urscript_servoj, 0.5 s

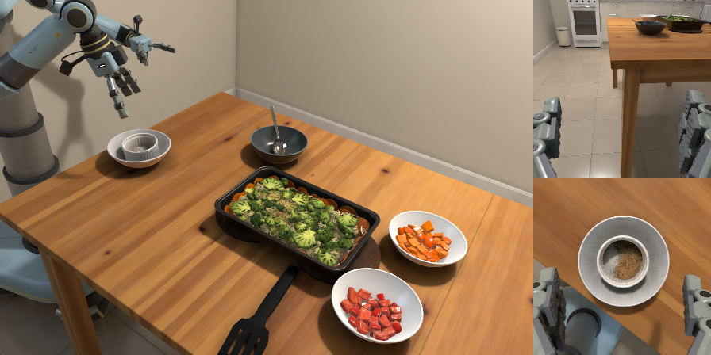R joints -6 7 134 4 -107 8, 365 -264 902, 34 -3 -94, -8 -100 0, 104. L joints -2 30 57 -46 70 -123, 423 336 794, 63 -77 -7, -77 -63 -2, 104. Torso joints 490. Camera 495 -1278 1418, 17 79 -59, 98 -17 6
servoj([-0.0973, 0.1137, 2.3439, 0.0760, -1.8686, 0.1442]) # right
rq_move(0) # right
servoj([-0.0384, 0.5289, 1.0028, -0.8112, 1.2242, -2.1425]) # left
rq_move(0) # left
set_torso([0.490])

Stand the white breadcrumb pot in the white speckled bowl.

halt
